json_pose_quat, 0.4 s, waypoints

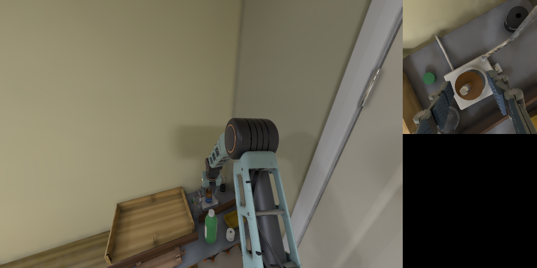R 611 -20 110, 33 -1 -94, -3 -100 0, 56. Base. Camera 12 121 740, 91 -14 -38, -15 -99 0
{"arm": {"position": [0.611, -0.020, 0.110], "rotation": [0.004, 0.986, -0.017, 0.168], "gripper": 0.056}, "base": [0.000, 0.000, 0.000]}

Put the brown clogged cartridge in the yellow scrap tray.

{"arm": {"gripper": 0.026}}
